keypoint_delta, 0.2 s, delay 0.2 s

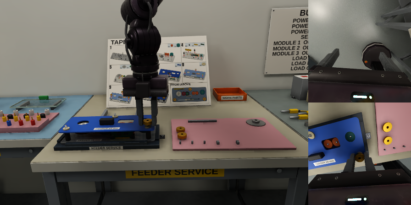R -26 237 571, 0 100 0, 99 0 -16, 24. L -429 150 269, 0 100 0, 65 0 76, 110. Base. Camera 307, -1 31 95, 100 4 0

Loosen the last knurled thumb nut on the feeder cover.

R499500500486499503515499498 L500500500500500500500500500 B500500500
